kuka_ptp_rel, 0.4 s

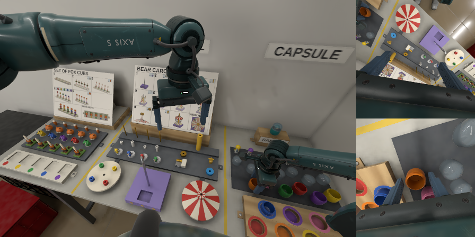R joints 43 73 -78 105 -113 62 -30, 348 -381 32, 0 -1 -100, 91 -41 0, 57. L joints 111 1 -96 83 -69 88 -100, 409 -77 361, 0 0 -100, 0 100 0, 110. Torso joints 494. Base. Head -10 40. Camera 113 -15 628, 75 -13 -64, -17 -98 0

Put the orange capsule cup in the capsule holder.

R: PTP_REL {A1 -0.23, A2 -0.49, A3 -0.12, A4 -0.78, A5 -0.08, A6 -0.37, A7 -0.24}
R: GRIP(39.1)
L: PTP_REL {A1 -0.02, A2 -0.04, A3 -0.01, A4 -0.09, A5 0.00, A6 0.02, A7 -0.04}
